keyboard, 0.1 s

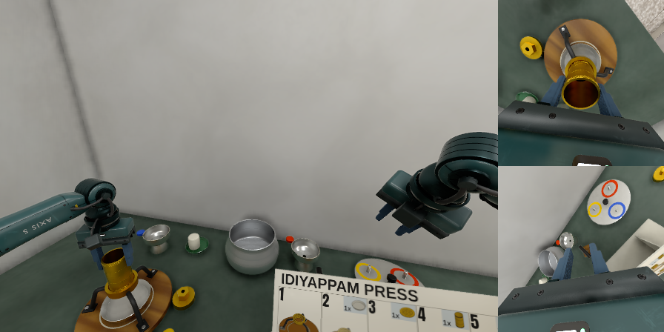R 306 248 345, 10 83 55, 62 38 -68, 32. L -360 413 399, 0 100 0, -98 -1 -19, 57. Base. Camera 583, 0 33 94, 100 0 0

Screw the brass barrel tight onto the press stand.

L> x10
